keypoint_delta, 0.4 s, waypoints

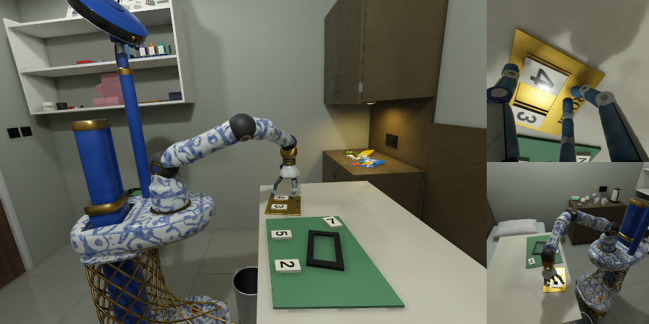R 194 429 1024, 2 100 -1, 96 -2 -28, 60, tips 0 -87 145, 12 7 146, -12 7 147. Base. Camera 462, -2 24 97, 100 8 0

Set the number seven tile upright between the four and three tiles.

R503500499495499502504499499i500501500m500500500 B500500500
